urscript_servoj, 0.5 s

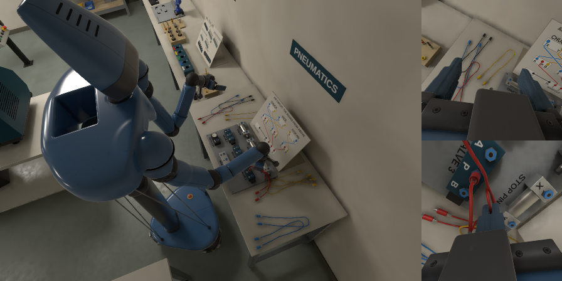R joints -12 22 72 0 -94 -127, 559 -113 880, 0 0 -100, 65 76 0, 3. L joints 20 5 140 0 -95 0, 504 371 1178, 72 26 -64, 34 -94 0, 94. Torso joints 776. Base. Camera 175 -661 2134, 12 56 -82, 93 -34 -10
servoj([-0.2110, 0.3828, 1.2592, 0.0012, -1.6382, -2.2241]) # right
rq_move(246) # right
servoj([0.3512, 0.0852, 2.4466, -0.0001, -1.6567, -0.0007]) # left
rq_move(0) # left
set_torso([0.776])
set_base([0.000, 0.000, 0.0000])

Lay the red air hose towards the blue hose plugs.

servoj([-0.2381, 0.2835, 1.6643, -0.0412, -1.7508, -2.1844]) # right
rq_move(255) # right
servoj([0.3507, 0.0848, 2.4452, -0.0005, -1.6546, -0.0005]) # left
set_base([0.000, 0.000, -0.0002])
